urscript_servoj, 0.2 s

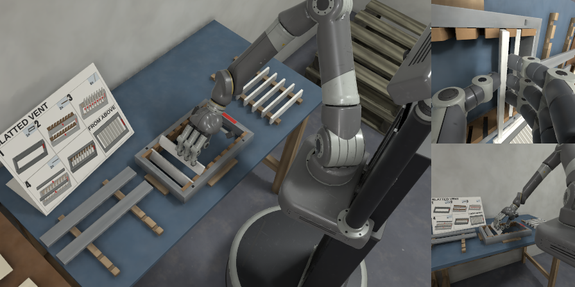R joints 57 43 50 130 19 29 -122, 490 94 72, 14 66 -74, 20 72 67, 3, tips 0 -14 175, 30 11 178, 0 12 177, -30 12 178. Torso joints 730. Camera 76 880 1392, 22 -54 -81, -89 -46 6
servoj([0.9959, 0.7460, 0.8710, 2.2622, 0.3325, 0.4998, -2.1371])
rq_move(251)
set_thumb([0.000, -0.014, 0.175])
set_index([0.030, 0.011, 0.178])
set_middle([0.000, 0.012, 0.177])
set_ring([-0.030, 0.012, 0.178])
set_torso([0.730])

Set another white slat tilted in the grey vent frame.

servoj([0.9839, 0.7874, 0.8746, 2.2759, 0.3574, 0.4186, -2.1339])
rq_move(255)
set_thumb([0.000, 0.014, 0.160])
set_index([0.030, -0.006, 0.170])
set_middle([0.000, -0.003, 0.170])
set_ring([-0.030, -0.004, 0.171])
